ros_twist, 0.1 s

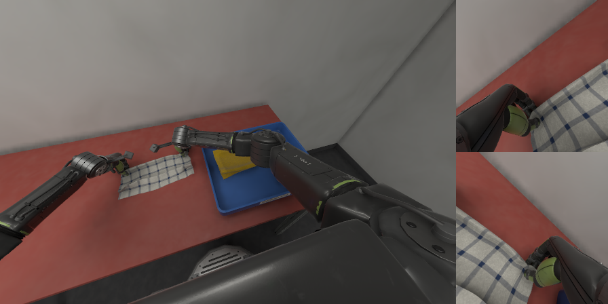R 604 52 16, -1 1 -100, 99 15 -1, 6, tips 14 34 125, 21 58 127, 4 54 126, -12 49 121, -28 54 109. L 576 302 15, -1 0 -100, -99 -12 1, 10, tips 14 -33 125, 21 -60 126, 4 -57 126, -12 -51 122, -28 -54 109. Base. Camera 95 -21 608, 59 -19 -78, -30 -96 0

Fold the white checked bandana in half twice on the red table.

right_twist: {linear: {x: -0.004, y: -0.005, z: 0.001}, angular: {x: 0.00, y: 0.00, z: 0.00}}
right_gripper: {position: 0.000}
right_thumb: {thumb_x: 0.000, thumb_y: 0.000, thumb_z: 0.000}
right_index: {index_x: -0.001, index_y: 0.044, index_z: 0.013}
right_middle: {middle_x: 0.000, middle_y: -0.015, middle_z: 0.001}
right_ring: {ring_x: 0.000, ring_y: 0.000, ring_z: 0.000}
right_little: {little_x: -0.002, little_y: -0.016, little_z: 0.000}
left_twist: {linear: {x: -0.017, y: 0.000, z: 0.002}, angular: {x: 0.00, y: 0.00, z: 0.00}}
left_gripper: {position: 0.000}
left_thumb: {thumb_x: 0.000, thumb_y: -0.015, thumb_z: -0.007}
left_index: {index_x: 0.001, index_y: 0.009, index_z: -0.007}
left_middle: {middle_x: -0.001, middle_y: 0.028, middle_z: -0.005}
left_ring: {ring_x: 0.000, ring_y: 0.000, ring_z: 0.000}
left_little: {little_x: -0.001, little_y: 0.016, little_z: 0.000}
cmd_vel: {linear: {x: 0.000, y: 0.000}, angular: {z: 0.00}}
